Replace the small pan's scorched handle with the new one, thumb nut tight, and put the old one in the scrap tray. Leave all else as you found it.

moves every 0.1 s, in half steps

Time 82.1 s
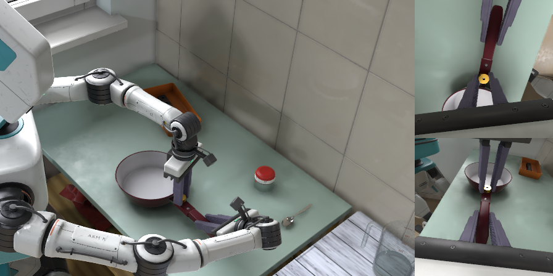C540 R523817533444556561574501567027e493768461 L508814550500600501451500413025e449752596

hold
hold
hold
L500500500498492499500
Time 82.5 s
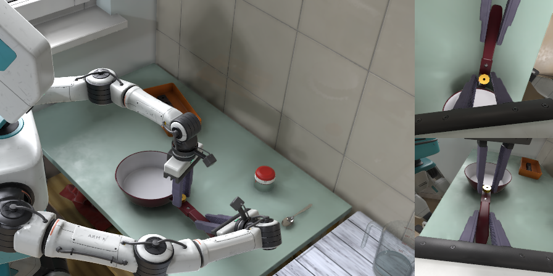C540 R523817534444556561574501567027e493768461 L508814551500600500451500413036e449753597

L500500500500454500500
L500500500500412500500
L501500498500392500500
L500500500500390500500
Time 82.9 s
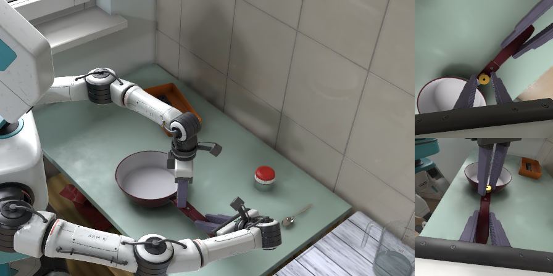C540 R523817534444556561574501567027e493768461 L508814551500600500514500401036e449752597

L500500500500390500500
L500500500500388500500
L500500500500388500500
L500500500500390500500e500506500
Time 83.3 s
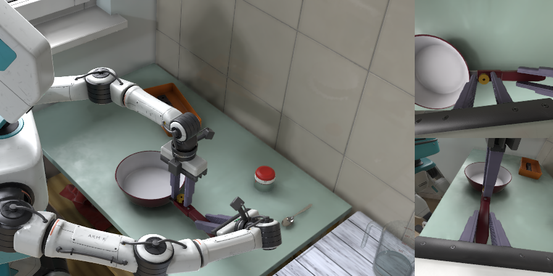C540 R523817533444556561574501567027e493768461 L508814551500600500583500444036e449752597

L500500500500390500500
L500500500500388500500
L500500500500388500500
L500500500500390500500
